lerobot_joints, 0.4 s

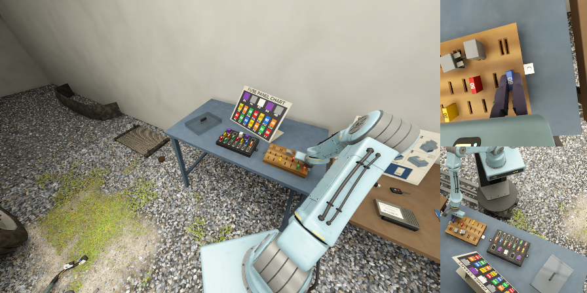R joints 62 46 19 108 -138 12 -60, 473 -441 64, 42 -37 -82, -67 -75 0, 7. Torso joints 540. Base. Head -12 43. Camera 21 168 713, 72 -15 -68, -20 -98 0
{"j1.pos": 61.5, "j2.pos": 46.3, "j3.pos": 18.7, "j4.pos": 108.0, "j5.pos": -138.4, "j6.pos": 11.9, "j7.pos": -60.0, "grip.pos": 10, "t1.pos": 540.3, "forward.pos": 0.0, "left.pos": 0.0, "turn_left.pos": 0.0, "pan.pos": -11.5, "tilt.pos": 42.9}

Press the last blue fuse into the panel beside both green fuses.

{"j1.pos": 52.0, "j2.pos": 40.2, "j3.pos": 10.3, "j4.pos": 108.8, "j5.pos": -129.5, "j6.pos": 5.9, "j7.pos": -59.0, "grip.pos": 0, "t1.pos": 540.2, "forward.pos": -0.1, "left.pos": -0.1, "turn_left.pos": 0.0, "pan.pos": -11.3, "tilt.pos": 42.9}
